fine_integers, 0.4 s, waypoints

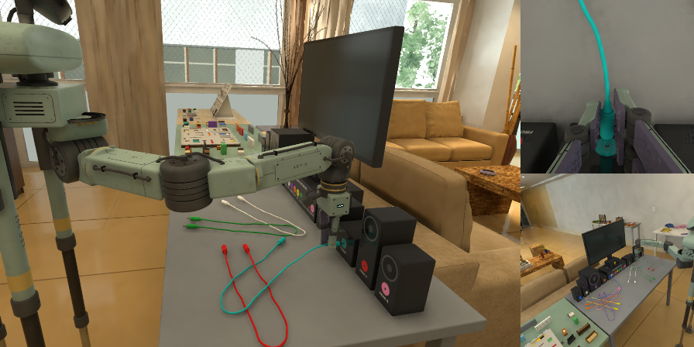R 846 -175 57, 6 0 -100, -1 100 0, 12. Base. Camera 477 -856 487, 23 92 -32, 97 -23 4
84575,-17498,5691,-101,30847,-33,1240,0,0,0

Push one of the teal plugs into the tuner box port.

86512,-17422,5700,-111,30816,-50,44,-2,6,0
